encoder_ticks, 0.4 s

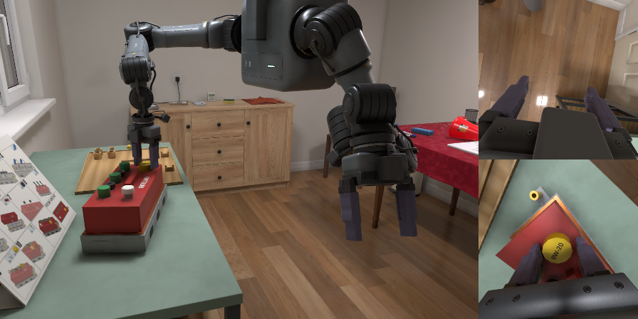R joints 90 35 -110 112 -72 -8 132, 408 -158 148, 0 0 -100, -57 82 0, 56. L joints -26 18 41 134 46 -108 9, 220 596 227, 16 41 -90, 98 -19 9, 94. Torso joints 576. Base. Camera 666 942 511, -45 -84 -31, -88 47 1
3069,2445,800,3326,1231,1958,3546,56,1758,2250,2513,3574,2577,823,2149,94,576,0,0,2048

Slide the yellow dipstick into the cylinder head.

3173,2446,772,3374,1232,2035,3588,56,1757,2251,2513,3575,2576,822,2150,94,575,0,0,2048
